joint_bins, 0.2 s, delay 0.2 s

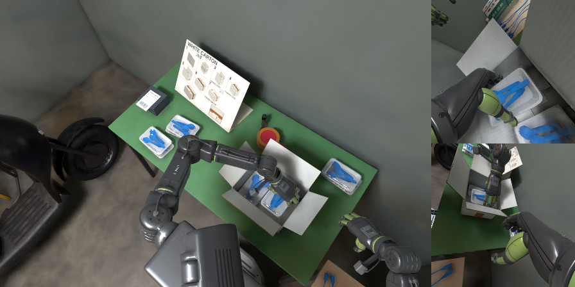R joints 45 68 -28 112 98 -79 -24, 421 -275 268, 0 1 -100, 50 87 1, 71, tips 15 4 124, 21 89 126, 4 90 125, -13 91 122, -28 92 108. L joints 71 27 -85 96 81 -57 -27, 448 -9 113, 11 9 -99, 2 100 10, 96, tips 14 11 123, 21 -105 124, 4 -103 125, -13 -104 122, -27 -96 107. Torso joints 450. Base. Camera 47 -91 1311, 32 34 -89, 63 -77 -7

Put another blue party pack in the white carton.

128 128 128 128 128 128 128 190 128 128 128 128 128 128 128 128 128 128 128 128 128 128 128 121 126 126 121 125 134 123 228 128 128 128 128 128 128 128 128 128 128 128 128 128 128 128 128 128 128 128
